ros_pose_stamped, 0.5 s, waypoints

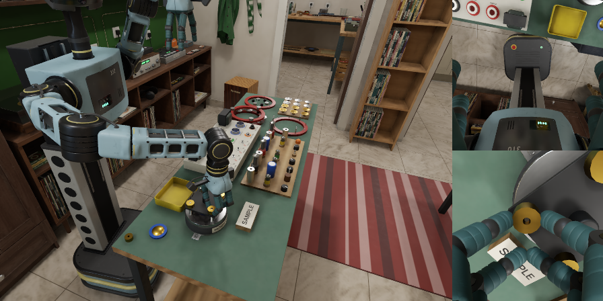R 584 -266 105, 0 0 -100, -70 72 0, 20, tips 19 -19 130, 19 18 131, -19 6 128, -19 -7 128. L 412 0 510, 0 0 -100, 0 -100 0, 112, tips 19 66 131, 19 -66 131, -19 -66 131, -19 66 131. Base. Camera 703 -811 680, -14 82 -56, 98 19 3
right_pose: {position: {x: 0.5841, y: -0.2657, z: 0.1045}, orientation: {x: -0.376, y: 0.927, z: 0.000, w: 0.001}}
right_gripper: {position: 0.0201}
right_thumb: {thumb_x: 0.0186, thumb_y: -0.0187, thumb_z: 0.1302}
right_index: {index_x: 0.0186, index_y: 0.0176, index_z: 0.1307}
right_middle: {middle_x: -0.0186, middle_y: 0.0058, middle_z: 0.1275}
right_ring: {ring_x: -0.0186, ring_y: -0.0075, ring_z: 0.1276}
left_pose: {position: {x: 0.4121, y: -0.0005, z: 0.5100}, orientation: {x: -1.000, y: 0.000, z: 0.000, w: 0.001}}
left_gripper: {position: 0.1117}
left_thumb: {thumb_x: 0.0186, thumb_y: 0.0661, thumb_z: 0.1310}
left_index: {index_x: 0.0186, index_y: -0.0661, index_z: 0.1310}
left_middle: {middle_x: -0.0186, middle_y: -0.0661, middle_z: 0.1310}
left_ring: {ring_x: -0.0186, ring_y: 0.0661, ring_z: 0.1310}
base: {forward: 0.0000, left: 0.0000, turn_left: 0.000}

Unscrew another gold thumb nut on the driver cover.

right_pose: {position: {x: 0.5899, y: -0.2794, z: 0.1049}, orientation: {x: 0.030, y: 1.000, z: 0.000, w: 0.000}}
right_gripper: {position: 0.0275}
right_thumb: {thumb_x: 0.0186, thumb_y: -0.0216, thumb_z: 0.1313}
right_index: {index_x: 0.0186, index_y: 0.0215, index_z: 0.1307}
right_middle: {middle_x: -0.0186, middle_y: 0.0190, middle_z: 0.1295}
right_ring: {ring_x: -0.0186, ring_y: -0.0192, ring_z: 0.1296}
left_pose: {position: {x: 0.4118, y: -0.0002, z: 0.5101}, orientation: {x: -1.000, y: 0.000, z: 0.000, w: 0.001}}
